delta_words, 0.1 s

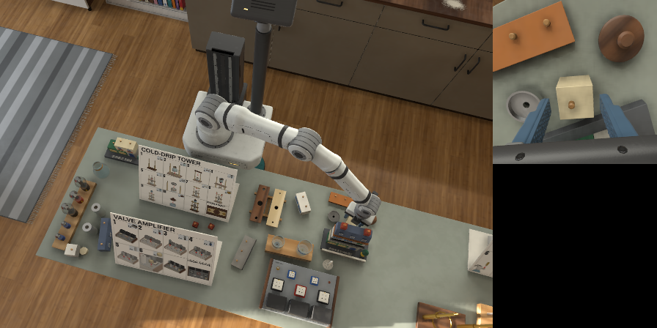R 513 1656 461, 0 100 0, 84 0 -55, 59. Base. Camera 2474, 2 92 40, 100 -3 0

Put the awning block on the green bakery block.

R down 13 tipaway 0 B500500500
